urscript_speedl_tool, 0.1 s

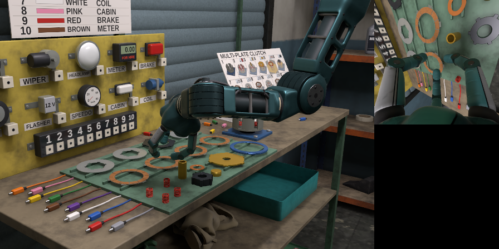R -49 320 949, -34 83 44, 14 51 -85, 38, tips 0 -31 152, 22 13 152, -22 13 153. Base. Camera 414, 0 26 97, 100 -1 0

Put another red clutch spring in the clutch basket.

speedl(in_tool([-0.004, 0.016, 0.001, -0.44, 0.20, 0.38]), a=5)
rq_move(188)
set_thumb([0.000, 0.000, 0.000])
set_index([0.000, 0.000, 0.000])
set_middle([0.000, 0.000, 0.000])
set_base([0.000, 0.000, 0.00])
